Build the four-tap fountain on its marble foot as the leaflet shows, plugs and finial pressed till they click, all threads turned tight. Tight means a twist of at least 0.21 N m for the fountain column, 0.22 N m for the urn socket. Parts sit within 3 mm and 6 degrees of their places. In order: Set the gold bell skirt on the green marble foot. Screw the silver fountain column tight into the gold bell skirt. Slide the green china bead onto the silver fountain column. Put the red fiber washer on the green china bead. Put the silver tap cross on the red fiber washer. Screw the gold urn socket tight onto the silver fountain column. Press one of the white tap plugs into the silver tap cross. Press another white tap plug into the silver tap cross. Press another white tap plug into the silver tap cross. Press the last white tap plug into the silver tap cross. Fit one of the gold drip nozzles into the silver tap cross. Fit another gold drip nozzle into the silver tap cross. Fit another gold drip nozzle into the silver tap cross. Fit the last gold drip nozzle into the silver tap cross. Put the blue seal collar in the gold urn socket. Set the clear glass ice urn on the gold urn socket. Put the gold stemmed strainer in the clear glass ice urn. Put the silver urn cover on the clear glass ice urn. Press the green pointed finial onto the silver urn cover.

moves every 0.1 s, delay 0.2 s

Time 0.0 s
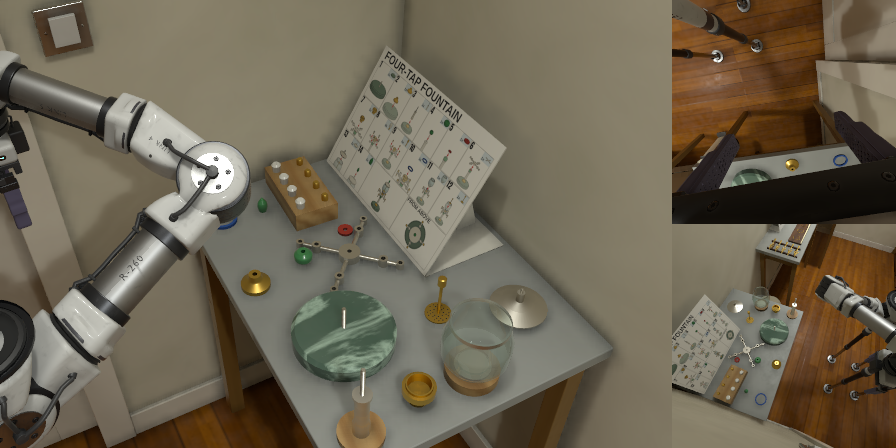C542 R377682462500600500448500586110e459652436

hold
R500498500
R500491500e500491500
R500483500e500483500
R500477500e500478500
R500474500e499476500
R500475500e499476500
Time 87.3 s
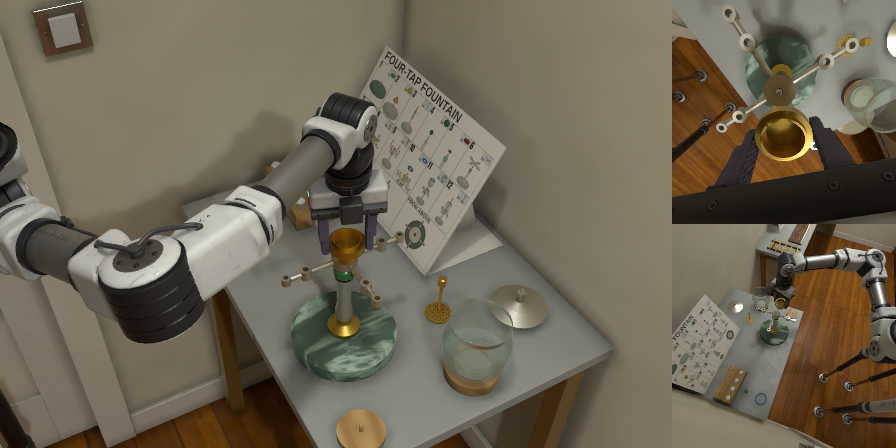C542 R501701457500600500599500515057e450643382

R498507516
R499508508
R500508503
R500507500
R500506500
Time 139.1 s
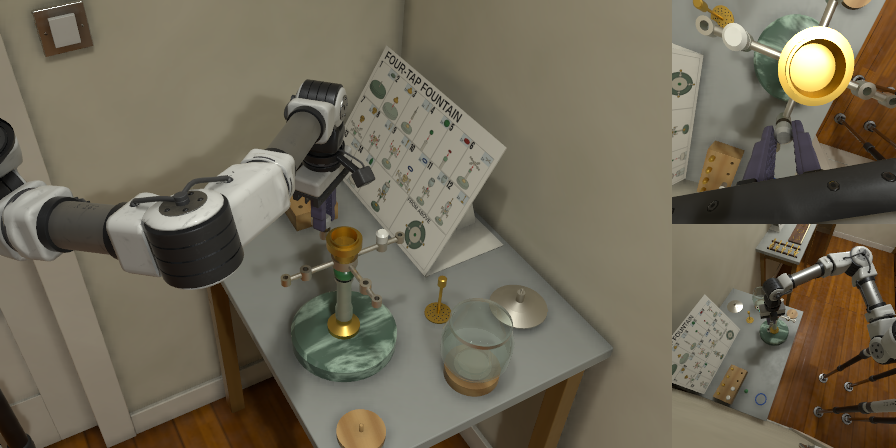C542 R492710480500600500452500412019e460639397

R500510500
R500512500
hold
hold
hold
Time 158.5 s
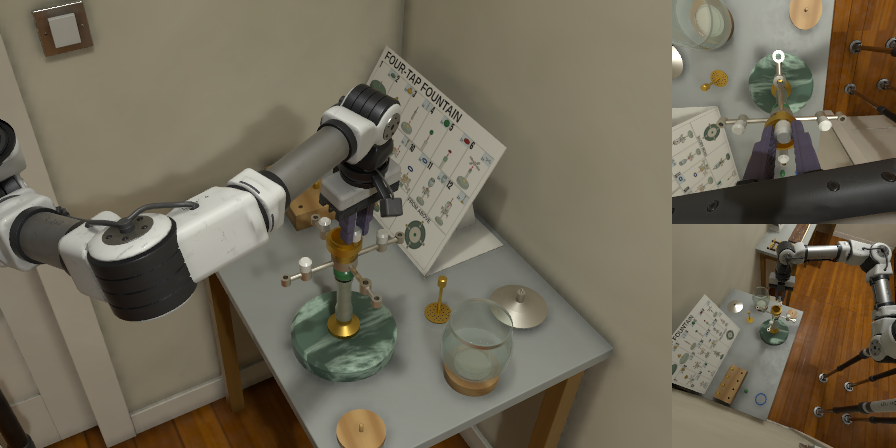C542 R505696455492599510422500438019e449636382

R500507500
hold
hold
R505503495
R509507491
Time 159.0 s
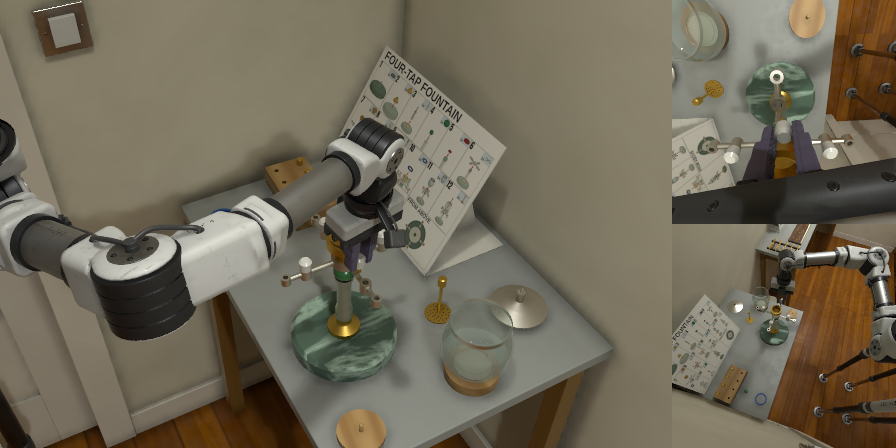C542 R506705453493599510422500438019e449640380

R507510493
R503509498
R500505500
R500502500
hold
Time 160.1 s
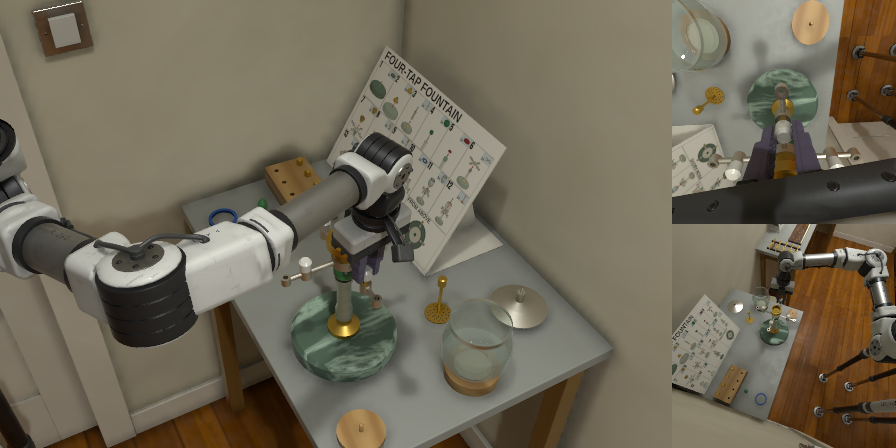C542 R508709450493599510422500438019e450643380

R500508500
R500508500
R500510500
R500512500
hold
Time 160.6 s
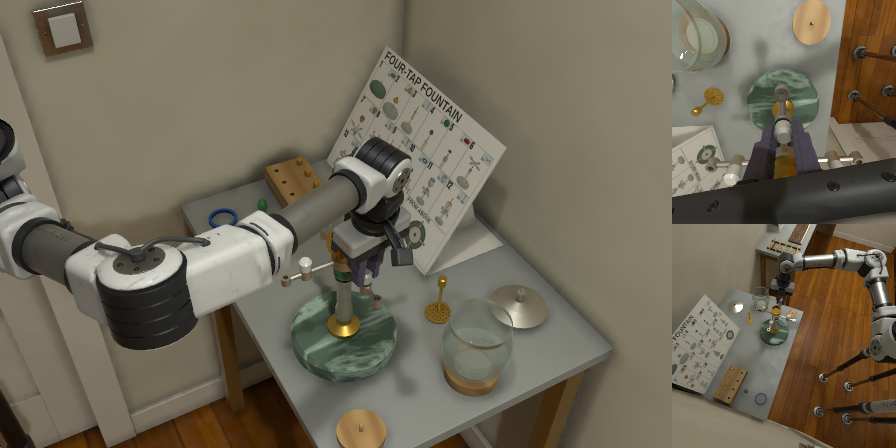C542 R508711450493599510422501438019e450644380

R500508500
hold
hold
R500503500
R500499500
R500498500
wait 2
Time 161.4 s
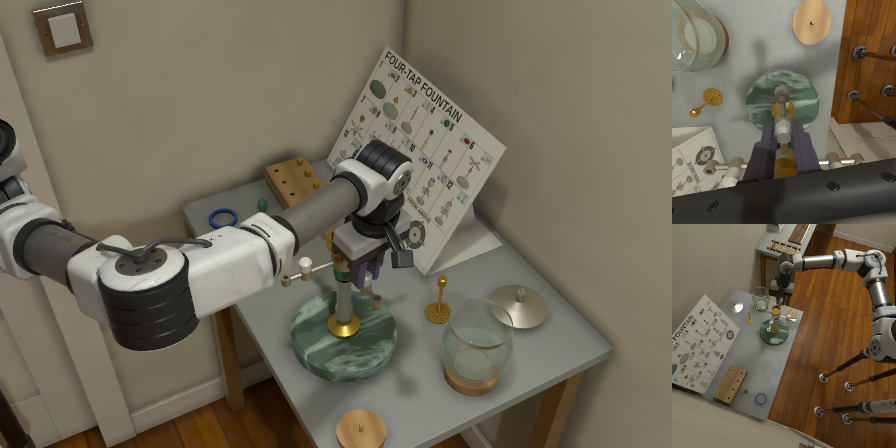C542 R508711450492599510422500438019e450644380

R500500500
hold
hold
hold
R500500500500500500514
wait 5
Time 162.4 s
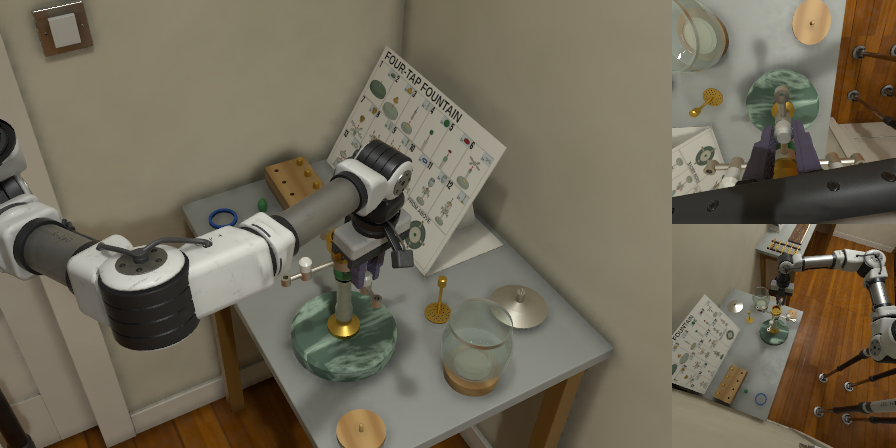C542 R508711450493599510422500438028e450644380

R500495500
R500482500
R499468504499500500497
R497459513
R496463527499500499500
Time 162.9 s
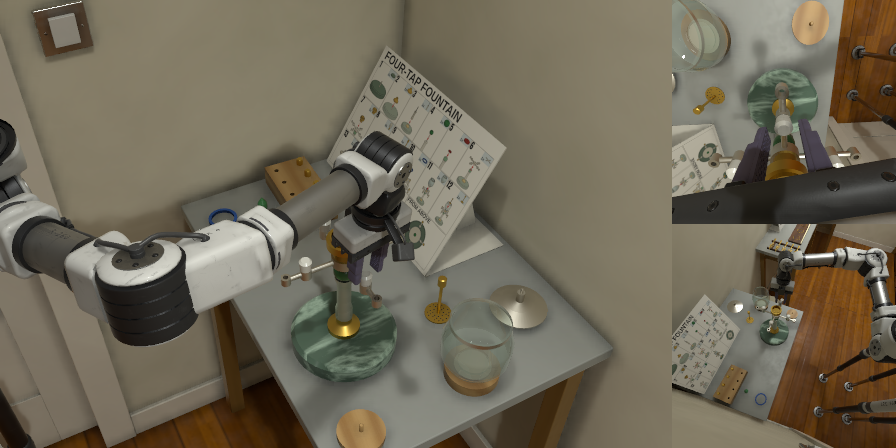C542 R508706450493599509422500438033e450642380

R494480543
R491500554499499499500
R491516557
R491524556499500499500
R491528555498501499500
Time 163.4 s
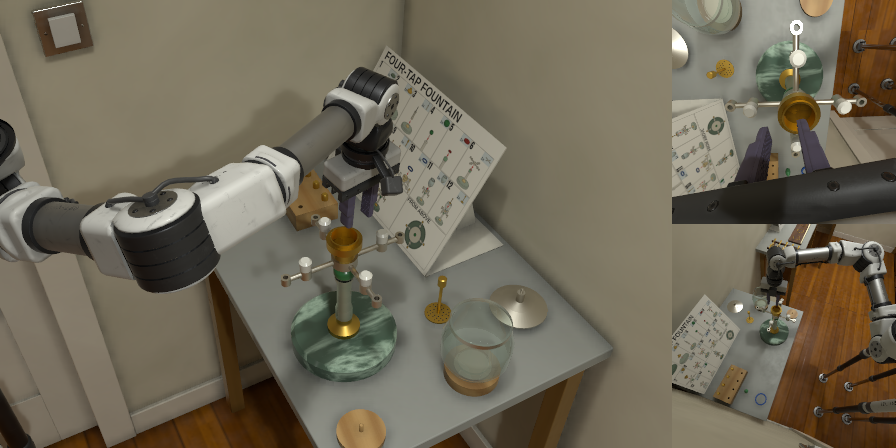C542 R505696470494600507422500437030e454634391

R491529554498500498500
R491529554
R491529554499500498500e517517544
R491529554
R491529553499500499500
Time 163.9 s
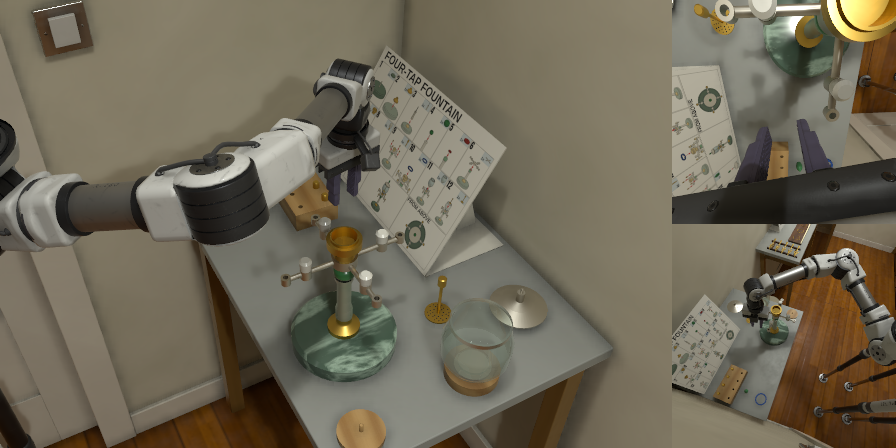C542 R500711500496600504422500438030e466639413

R491529553499500498500
R491529554499500498500
R491530554499500499500
R492531552499500499500
R492535548499500498500
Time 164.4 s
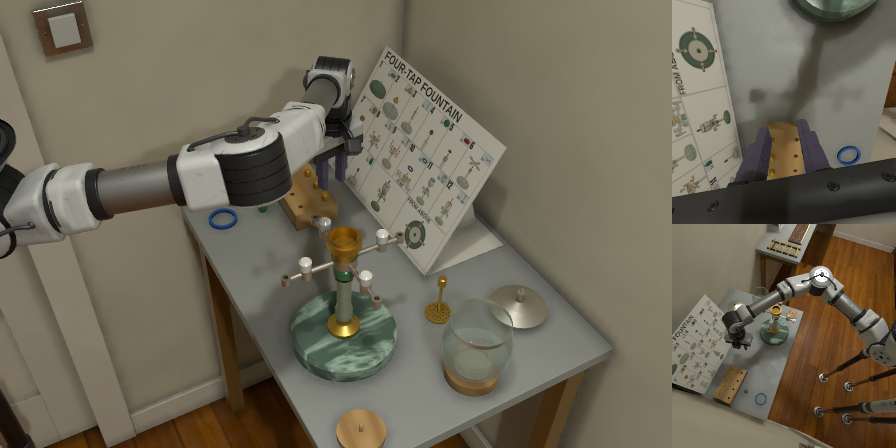C542 R495727529498600502422500438030e471648440

R493536540
R496535526
R499527513500500499500
R500514505
hold
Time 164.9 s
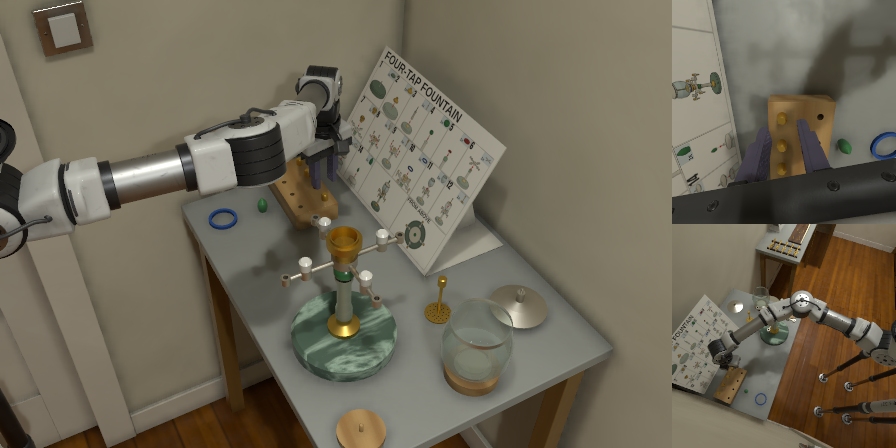C542 R491745549500600500422500438030e468661465

hold
hold
R501509500
R501518500
R500520500
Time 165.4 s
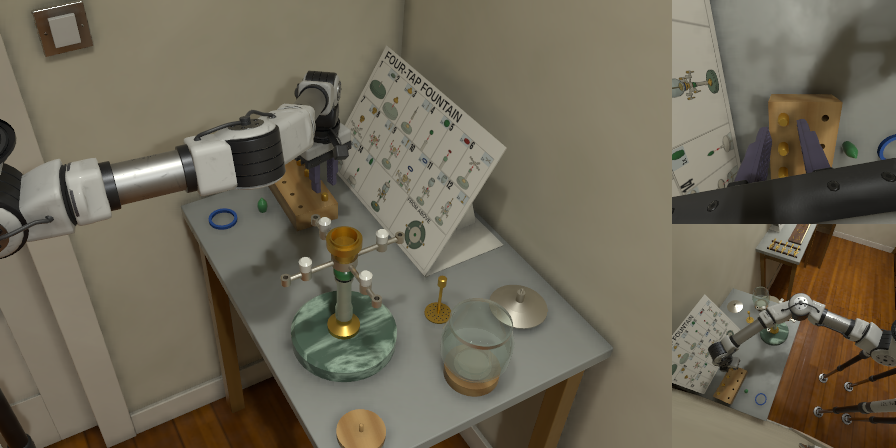C542 R491747550500600500422500438030e467663467

R500516500
R500509500
R500503500
hold
hold
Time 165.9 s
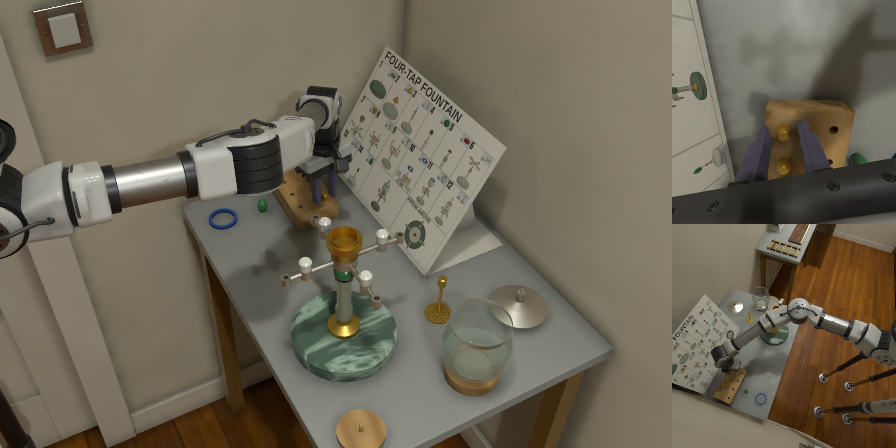C542 R491755550500600500422500438030e467668468

R500500500500500500470
hold
hold
hold
hold
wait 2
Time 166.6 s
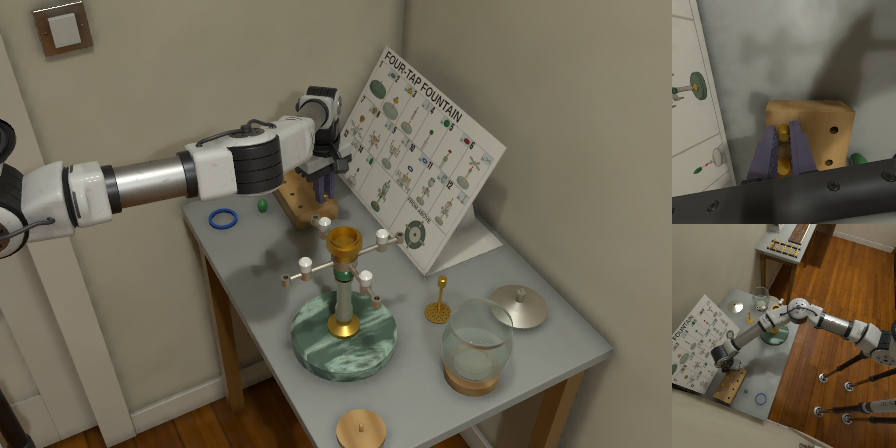C542 R491756550500600500422500438014e467668468

hold
R500488500
R500476500
R501468498500499500500
R502466494500497500500
R508467481500492501500
R514468466500487501500
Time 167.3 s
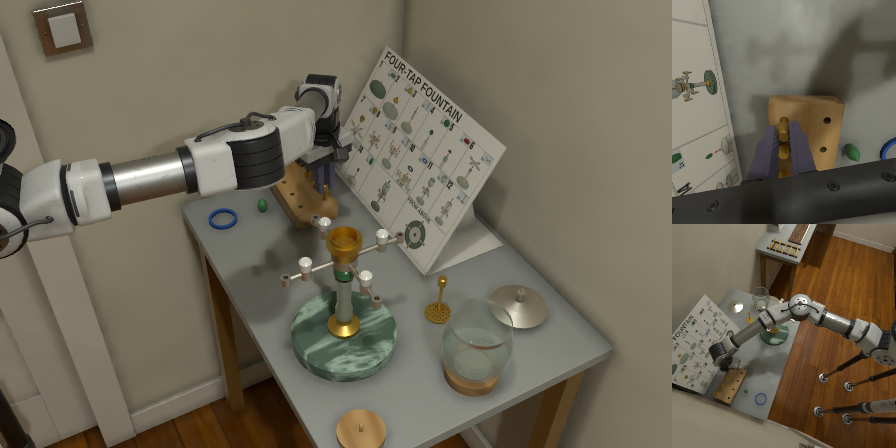C542 R491747550501600500422500437014e467663466

R519469454500482500500
R520470448500477500500
R521470445499473501500
R522470444499471501500
R522470444499470501500
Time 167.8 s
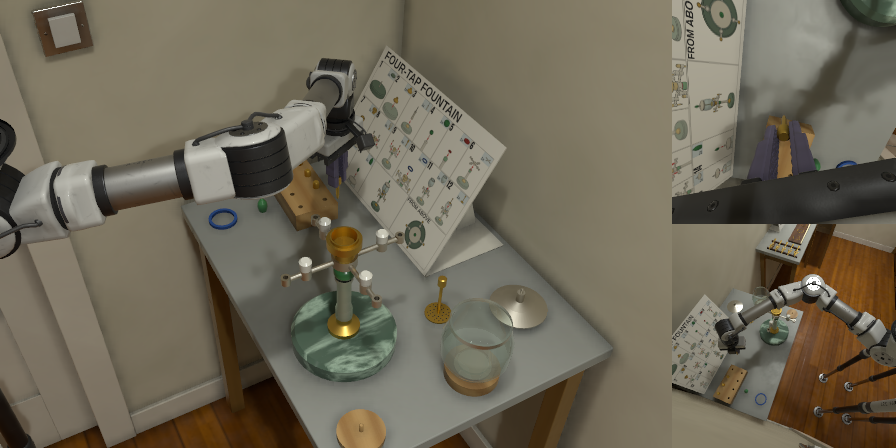C542 R499730531501600501442501418014e471652447

R521470445500470500500
R521469445500471500500
R522469445499473500500
R521471447499476501500e490494465
R519473451499479501500
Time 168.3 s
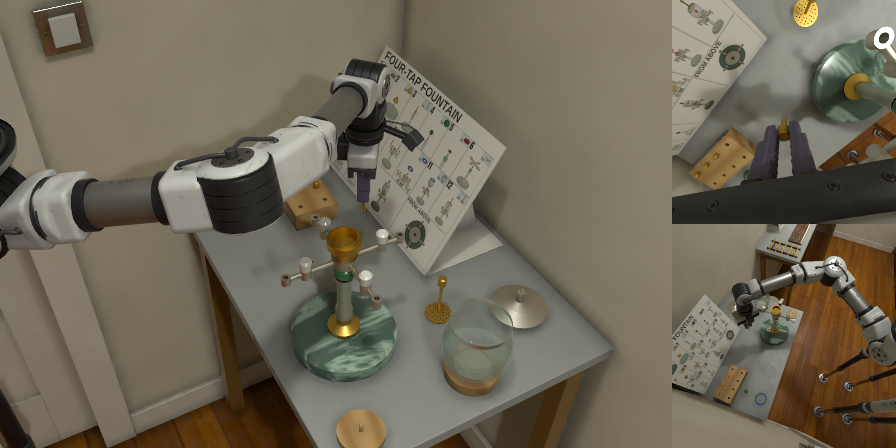C542 R511713501500600501493501400014e469644421

R516479459500485500500
R512484470500491500500
R506491484499496500500
R502497495499498500500
hold
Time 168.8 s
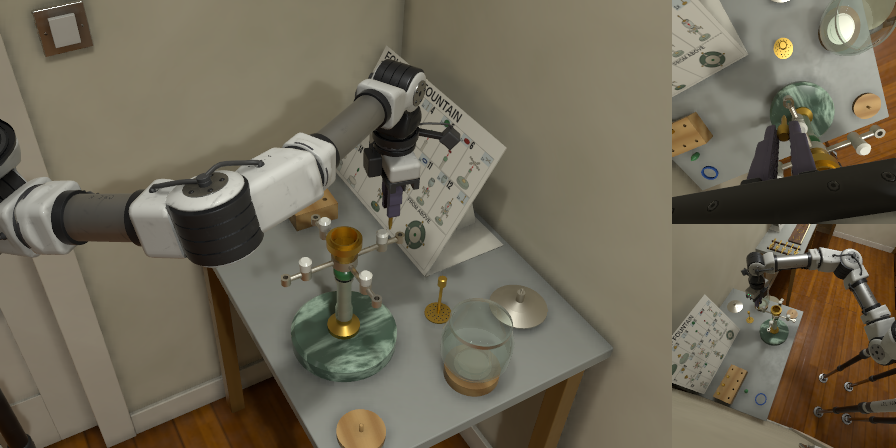C542 R520700477500600501526501404014e464640406

hold
R506504502
R511508503
R509510503
R503510501
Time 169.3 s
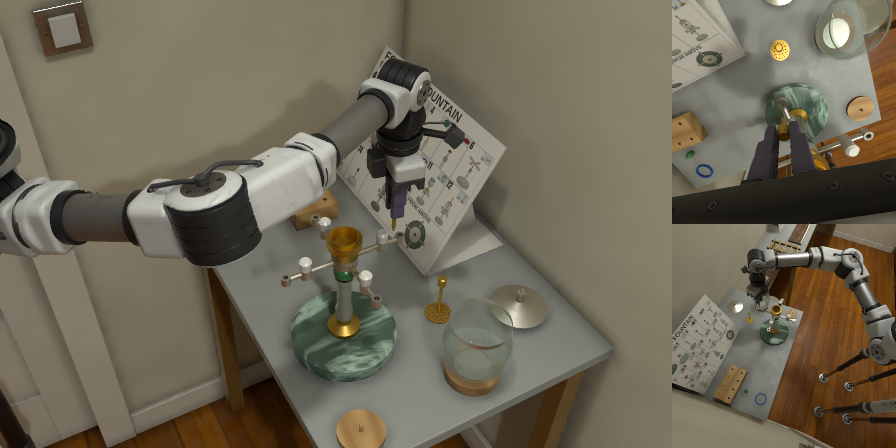C542 R522700476500600500528500404014e464640407

R500510500
R500512500
R500518500
R500521500
R500517500
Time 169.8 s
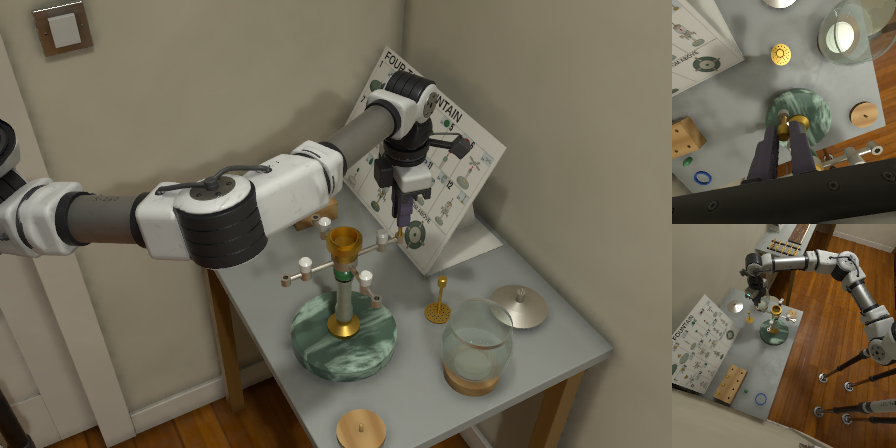C542 R524706477500600500528500404014e466644408

R500509500
R500504500
hold
hold
R500500500500500500513
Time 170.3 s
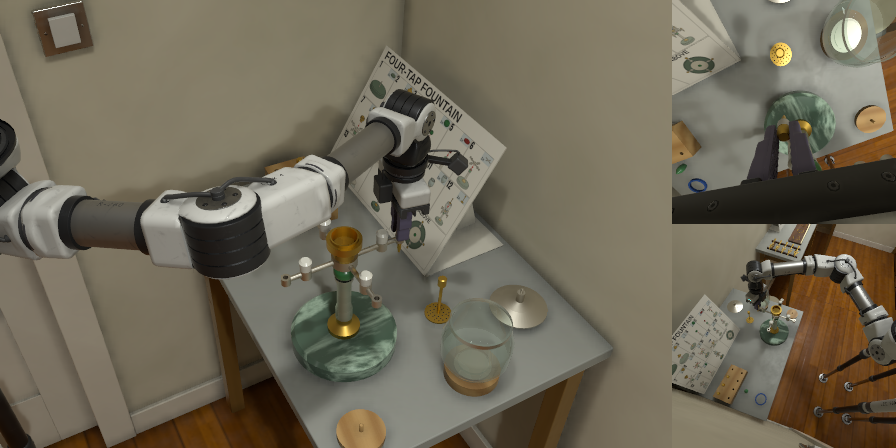C542 R524713477500600500528500404014e466647408

hold
hold
hold
R500498500
R499487501500501500500
R498477505500502500503
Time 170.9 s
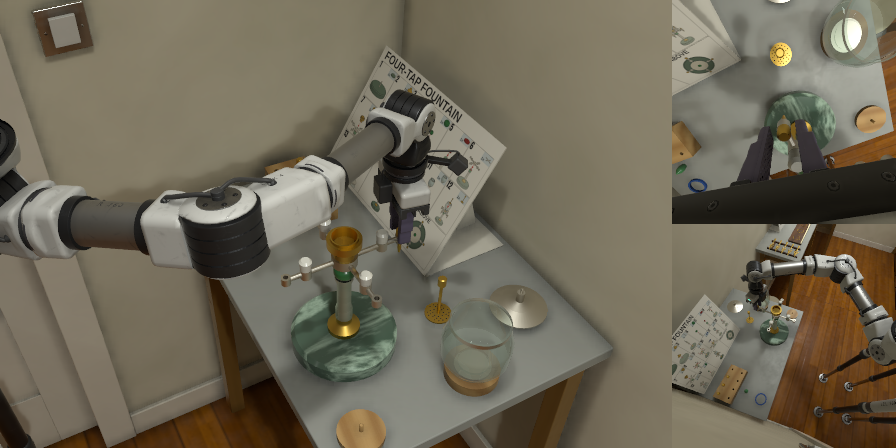C542 R524713477500600500528500404027e466647408

R492481519500503500500
R485494535500505500500
R480509547500508500500
R477520553500511500500
R476526554500512500500
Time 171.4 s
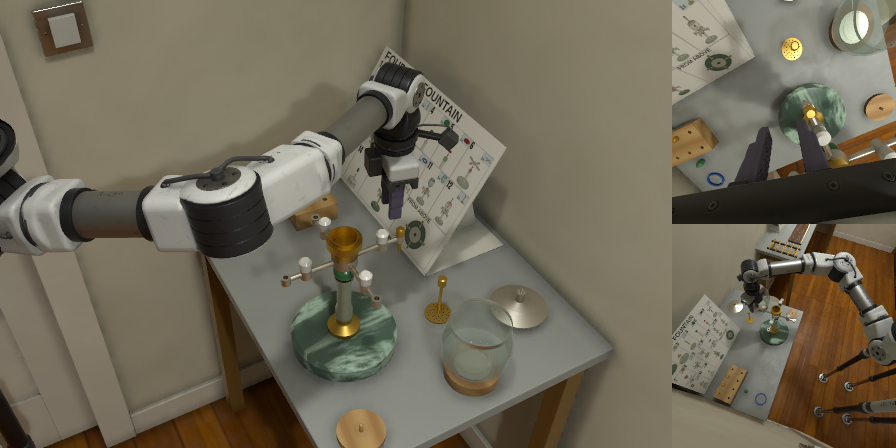C542 R519707487500600500522500402030e467643413

R476528554500513500500
R476528554501514500500
R476528554500514500500
R476528554500514499500
R476528553500514499500
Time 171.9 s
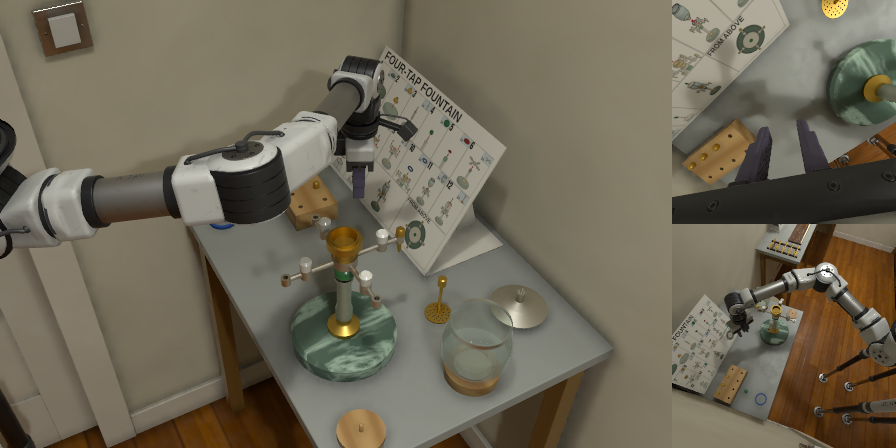C542 R506721517500600500497500400030e471648432

R476528553501513500500
R477527553501512500500
R477528553500511499500
R478528550500510499500
R482527539501508500500
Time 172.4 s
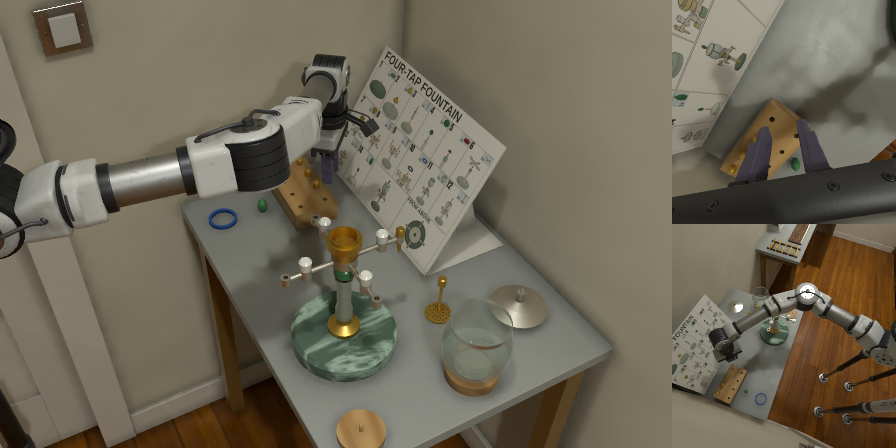C542 R493736545500600500473500404030e470657458

R489525525501505500500
R495515511
R499505503
hold
hold
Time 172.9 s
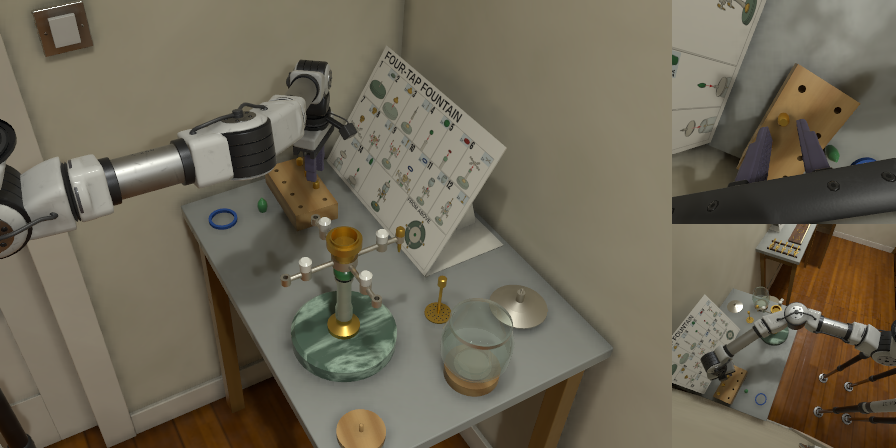C542 R486747560500600500463500407030e463666476

R500509500
R500517500
R500520500
R501516500500500499500
R500510500
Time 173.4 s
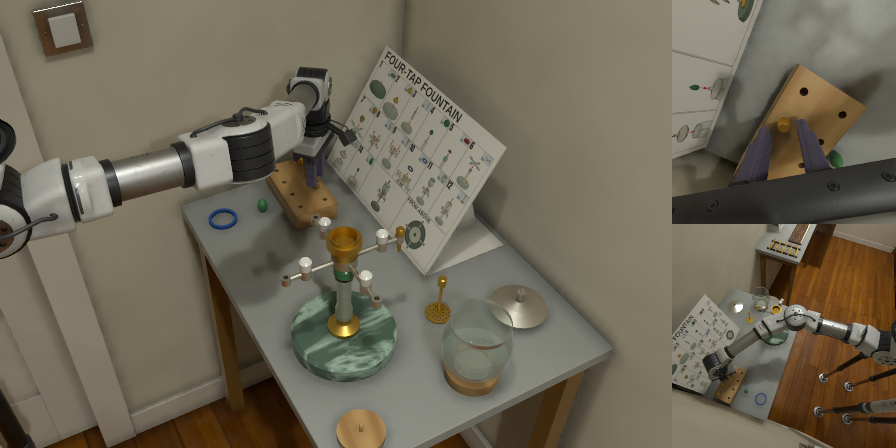C542 R487752560500600500464500407030e463668476

hold
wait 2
R500499500500500500470
hold
R500500500
hold
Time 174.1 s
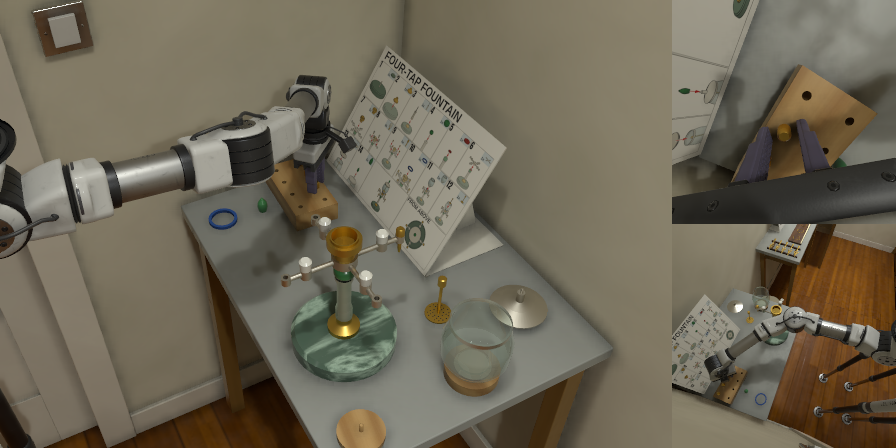C542 R487755560501600500464500407030e463671477

hold
hold
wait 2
R500490500
R500479500
R500469499
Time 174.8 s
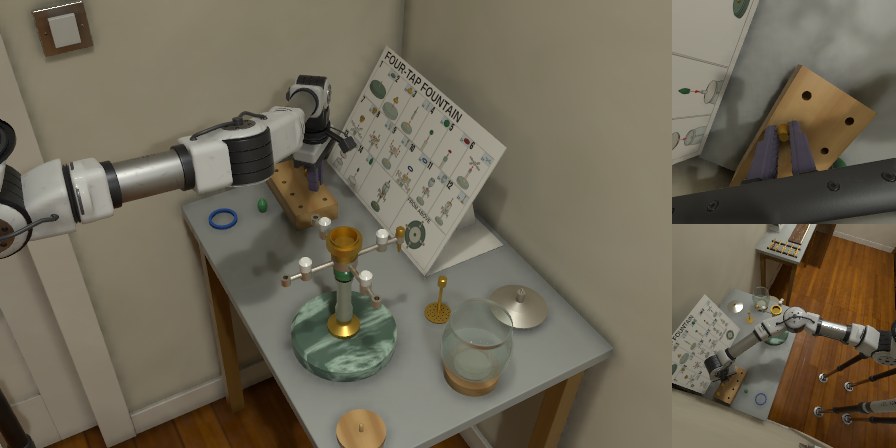C542 R487755560501600500464500407014e462671477

R500465496500501501500
R500460486500504500500
R500458473500507500500
R500461460500509501500
R500465451500511501500
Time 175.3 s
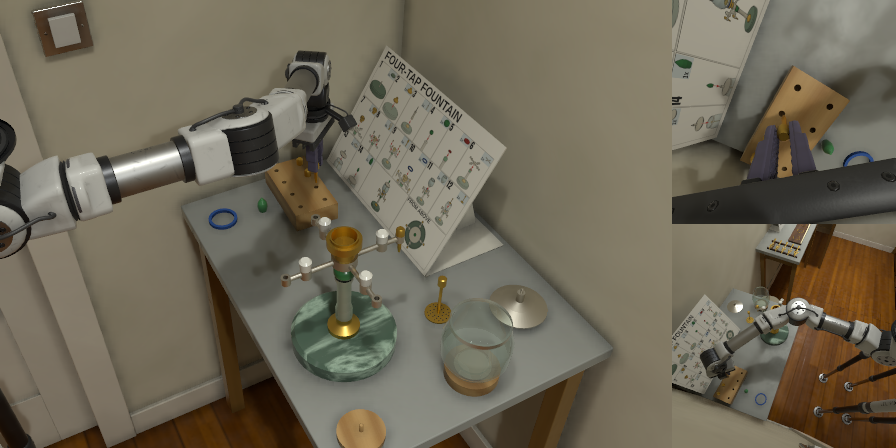C542 R487739558501600500461501408014e465661472

R500469446500512501500
R499471445499513501500
R499472445499513501500e500479446
R499472445499513501500
R500472444500513501500
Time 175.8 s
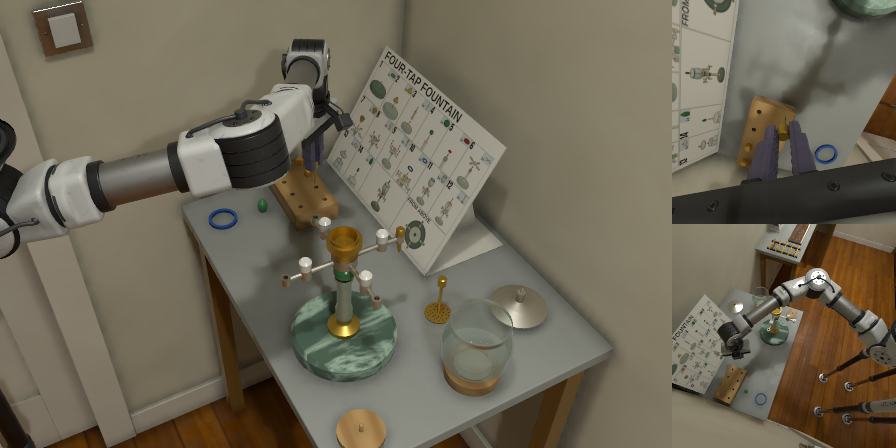C542 R487721532501600501443501418014e470645445

R500472445500513501500
R499474448499511501500e485483451
R499476452499509501500e487497454
R500481461500506500500e489503462
R500486471500504500500
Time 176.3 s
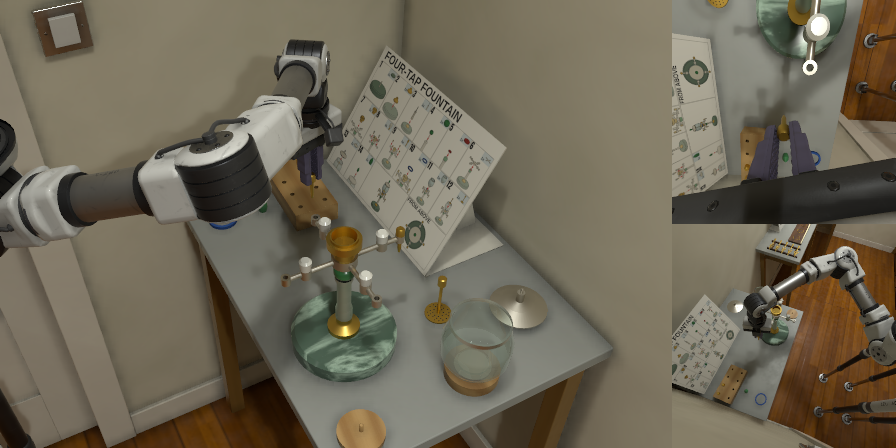C542 R486706503500600500426500433014e465634416

R500492484
hold
hold
hold
R504504495
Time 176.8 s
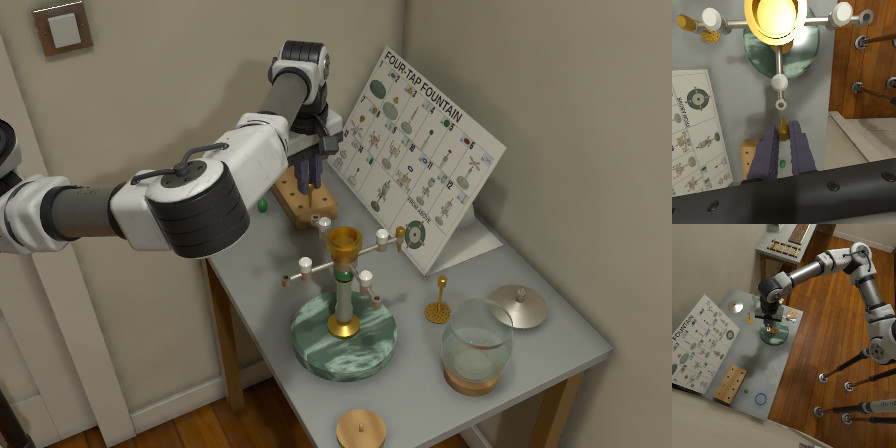C542 R486699490500600500422500438014e461634404

R508508492
R506510494
R503510498
R500510500
R500512500
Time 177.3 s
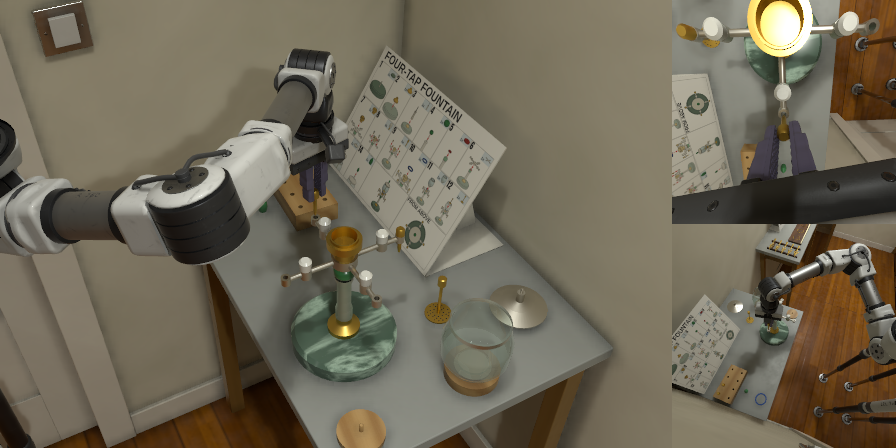C542 R488702488500600500422500438014e461635402

R500518500
R500521500
R500517500
R500510500
hold
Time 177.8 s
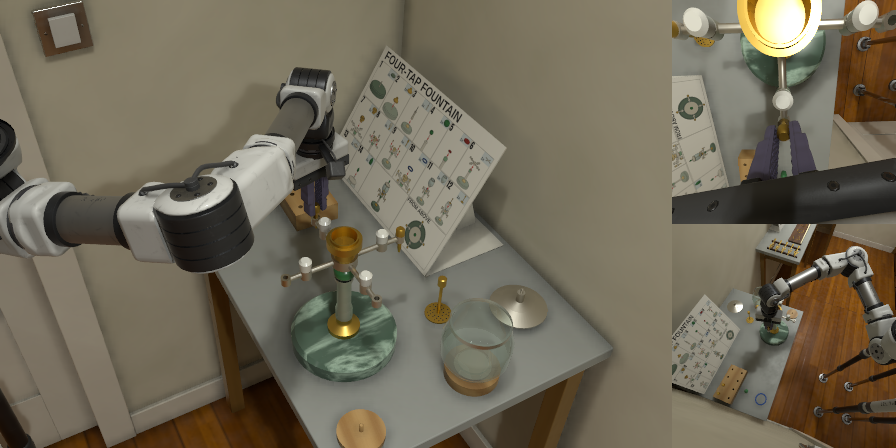C542 R488710488500600500422500438014e462639403

hold
R500500500
hold
R500500500500500500513
hold
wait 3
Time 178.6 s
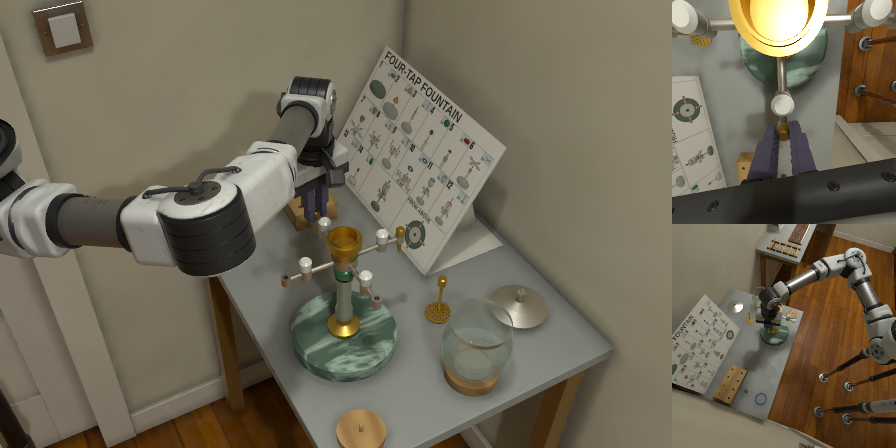C542 R488713488500600500422500438014e463640403

hold
R500498500
R500488501
R500478504500500500503
R499481517
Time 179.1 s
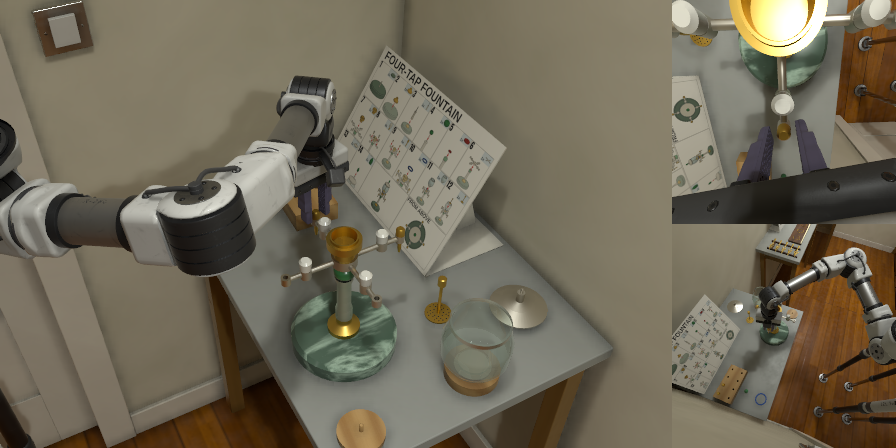C542 R488712488500600500422500438027e463640403

R497493532500499500500
R497508545500498500500
R496520552500498500500
R495526555500498500500
R495528555500497500500e512522552
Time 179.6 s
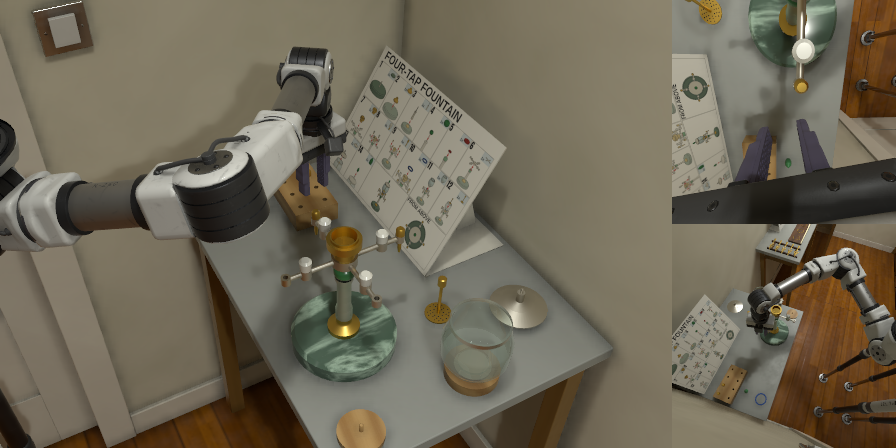C542 R487709503500600500423500436030e466638413

R496529554500497500500
R496529554500497500500
R496529554500497499500
R495529554501497499500
R496529554501497499500
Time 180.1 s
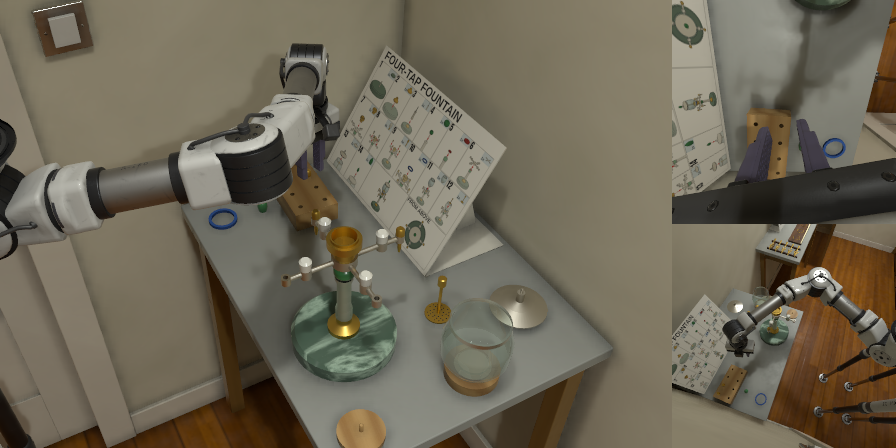C542 R485723533499600499426499432030e471649442

R497529553
R496529552500498500500
R496529549500498500500
R497528538501498499500
R499525524
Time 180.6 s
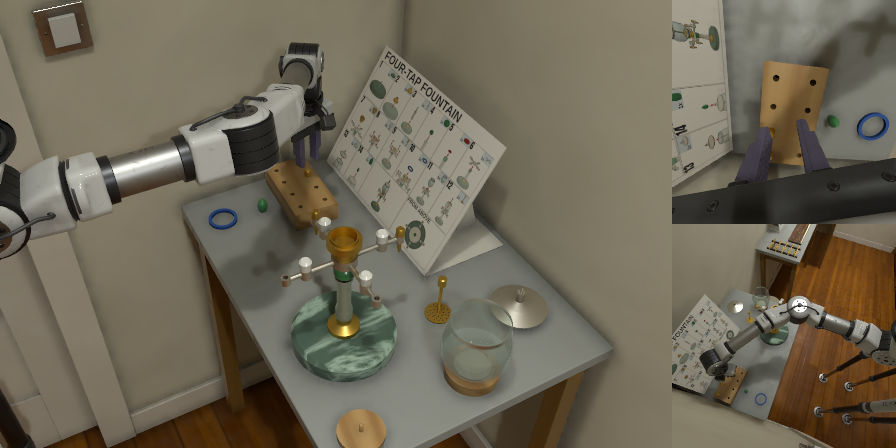C542 R482739561499600499430499429030e465661472

R500515511
hold
hold
R501500500500500500500
hold
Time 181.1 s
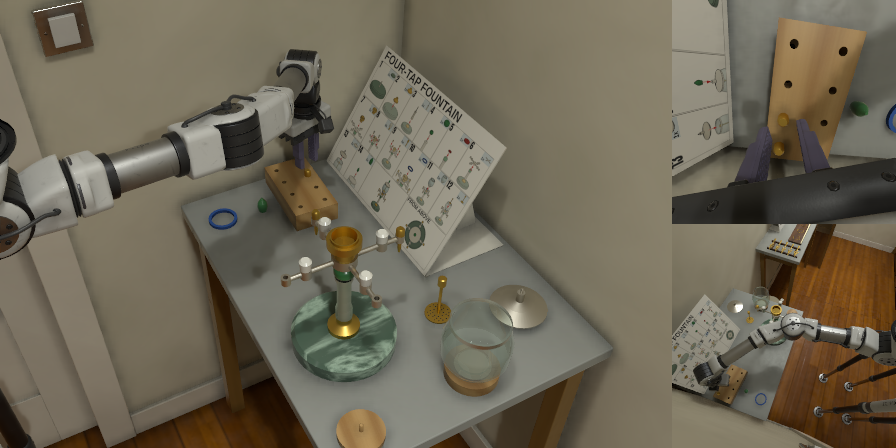C542 R482747570500600500430500428030e458669486

hold
R500509500
R500518500
R500521500
R501516500
